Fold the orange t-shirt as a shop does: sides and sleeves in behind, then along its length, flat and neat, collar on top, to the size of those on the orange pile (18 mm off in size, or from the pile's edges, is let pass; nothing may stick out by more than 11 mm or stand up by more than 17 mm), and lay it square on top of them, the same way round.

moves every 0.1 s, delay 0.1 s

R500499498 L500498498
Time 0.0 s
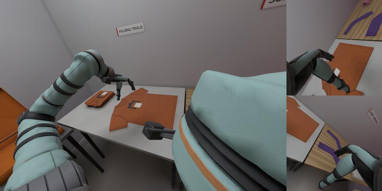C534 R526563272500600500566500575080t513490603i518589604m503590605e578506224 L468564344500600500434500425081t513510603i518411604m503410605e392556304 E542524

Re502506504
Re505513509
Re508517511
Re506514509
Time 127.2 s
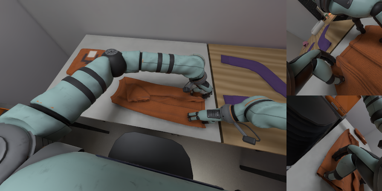C564 R556616265499600498403500526043t513510605i517567605m503566605e632540223 L565616297500600500403500526043t513488604i518432606m503433605e471563303 E512552

R499501499t500505500i500495500m500496500 Lt500496500i500505500m500505500
Ri500495500m500496501 Lt500496500i500506500m500505500
Rt500505500i500495500m500496501 Lt500496500i500506500m500505500
Ri500494500m500496500 Lt500496500i500506500m500505500
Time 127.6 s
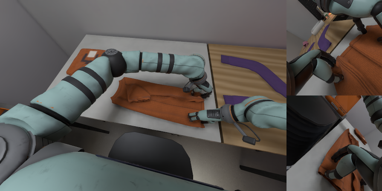C564 R556616265499600498403500526035t512514605i517562605m503561605e632540223 L565616297500600500403500526034t513484605i518437606m503439605e471563303 E512552

Rt501505500i500494500m500495500 Lt500495500i500506500m500505500
Rt501505500i500494500m500495500 Lt500495500i500506500m500505500
Rt501505500i500494500m500495500 L499502499t500495500i500506500m500505500
Rt500505500i500493500m500495500 Lt500495500i500506500m500505500
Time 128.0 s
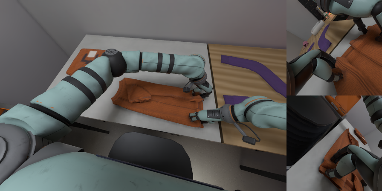C564 R556616265499600498403500526025t512518605i517556606m503556605e632540223 L565616297500600500403500526024t513480605i518443606m503445605e471563303 E512552

Rt500506500i500493500m500495500 Lt500495500i500506500m500505500
Rt500506500i500492499m500495500 Lt500494499i500507499m500505500
Rt500506500i500492499m500495500 Lt500493499i500507499m500505500
Rt501507499i500492499m500495500 Li500507500m500505500
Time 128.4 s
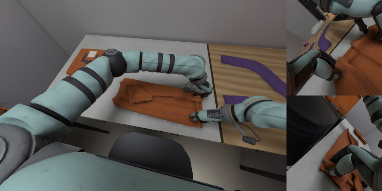C564 R556616265499600498403500526015t512522605i517550606m503550605e632540223 L565616297500600500403500526014t512476605i518449606m503450605e471563303 E512552

Rt501508499i500493499m500495500 Lt500495500i500501500m500505500
Ri500493498m500495500 Lt500495500m500505500
Rt501502500i500493498m500495500 Lt500494500m500506500
Rm500494499 Lt500492499m500506499
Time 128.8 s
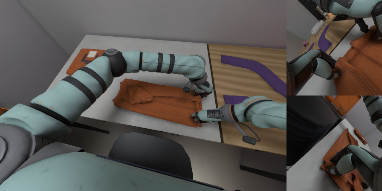C564 R556616265499600498403500526007t512525605i518544606m503545606e632540223 L565616297500600500403500526008t512474605i518451606m503455606e471563303 E512552

Rt501505499i500498499m500499499 Lt501495499i500503499m500502499
Rt502517495i499492496m500496497 Lt502484495i499511497m501506497
Rt503527490i498485493m501492496 Lt503473489i499517493m501509495
Rt504533485i497480490m501489494 Lt504467484i499521490m501512493
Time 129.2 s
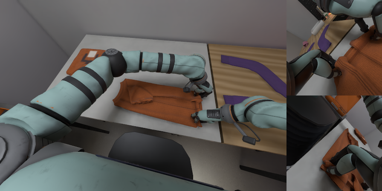C564 R556616265499600498403500526005t512525605i518542605m503544605e632540223 L565616297500600500403500526005t512472605i518452606m503457606e471563303 E512552

hold
hold
Li499518491
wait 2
Rt504532485
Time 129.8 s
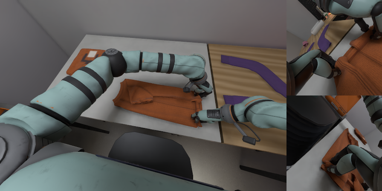C564 R556616265499600498403500526002t512527605i518541605m504543605e632540223 L565616297500600500403500526002t513471605i518455605m504457606e471563303 E512552

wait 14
R499500500 L498500500
R498498500499500499500 L497498500500500499500
R496496500498500499500 L496496500
R494494501497500500500m500489494 L495494501
R493492501497500500500 L494492500500500499500e494495505
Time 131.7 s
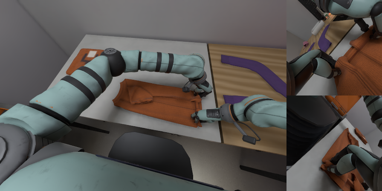C565 R555615265500600496403501526002t512527605i518541605m505543605e631540224 L564615297501600500403500526002t513471605i518455605m504457606e470562304 E512552

R493490501496500499500i497480489 L493490500500500498500
R492488502495500499500t505532485m503489495 L492488501500500498500
R491488502495500499500 L491487501499500498500
R489488502495500499500e495496517 L490487501499500498500
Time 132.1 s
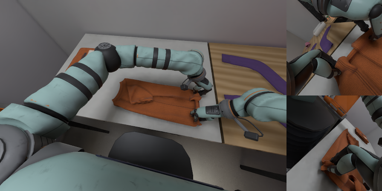C565 R553610265501599490403503526002t512527605i518541605m501543605e630538227 L562610297503600500403503526002t513471605i518455605m504457606e466559305 E512552

R488486503494500499500t505533485 L489486502499500498500
R487485503494500498500 L487485502499500497500
R486485503495501498500 L486485502499500497500
R486484503496501497500m502489494 L486484502499500497500
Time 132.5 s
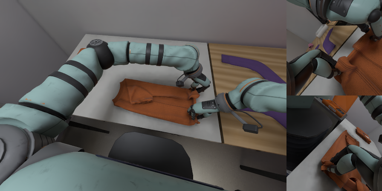C565 R548605266503598481404508525002t512527605i518541605m502543606e628537234 L558605299507600499404507526002t513471605i518455605m504457606e460557308 E512552

R486484503496500497500 L486485502500500497500
R485485503497500497500 L486485502500500497500
R484485503497500497500m499488493 L486485502499500497500
R484485503497501497500 L485485502499500497500
